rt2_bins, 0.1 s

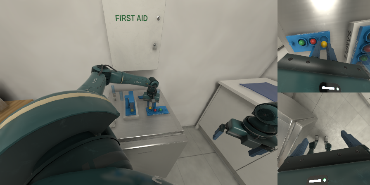R 512 -32 1005, 8 2 -100, 30 -95 1, 110. L 472 408 913, 1 0 -100, -62 78 0, 20. Base. Head 51 36. Camera 84 68 1411, 51 63 -58, 78 -63 0

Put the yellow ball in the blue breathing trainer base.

0 128 128 128 128 128 128 0 128 128 124 128 128 128 216 128 128 128 128 128
